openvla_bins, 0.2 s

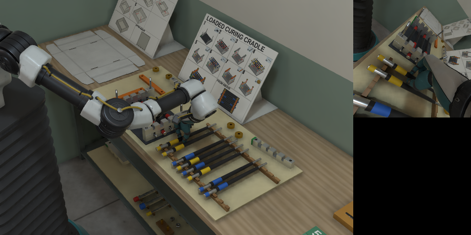R 20 73 1769, 1 81 59, -58 -48 66, 1, tips 15 35 124, 16 58 125, 6 44 65, -10 41 57, -22 41 52. Base. Camera 1138, 0 -81 -59

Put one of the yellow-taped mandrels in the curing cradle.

128 128 128 128 128 128 0 128 128 128 128 128 128 128 128 127 128 129 127 128 128 128 128 128 128
